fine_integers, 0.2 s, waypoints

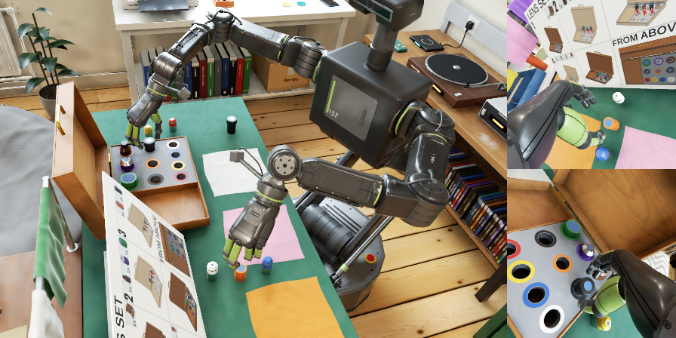R 576 -340 841, -3 2 -100, 100 3 -3, 46, tips 15 15 125, 24 76 126, 6 76 126, -10 41 59, -22 41 54. L 627 154 889, 0 -1 -100, -96 -28 0, 50, tips 15 -14 124, 24 -79 126, 6 -79 125, -10 -40 66, -21 -39 59. Base. Camera 991 526 1635, -51 -51 -69, -76 65 8
57566,-33969,84144,-21653,-22298,100,4587,1535,1543,12474,2413,7636,12564,626,7624,12593,-1006,4118,5905,-2199,4067,5350,62714,15377,88900,25110,-18835,104,4986,1499,-1412,12429,2392,-7888,12555,608,-7909,12541,-993,-4009,6623,-2120,-3924,5923,0,0,0

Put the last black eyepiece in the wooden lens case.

57635,-33964,84210,-21652,-22295,102,4718,1544,1567,12469,2415,7721,12567,621,7852,12584,-1010,4142,6070,-2199,3967,5650,62718,15423,88883,25106,-18832,109,4856,1516,-1416,12393,2390,-7823,12553,589,-7917,12543,-1005,-4017,6576,-2060,-3930,5994,0,0,0
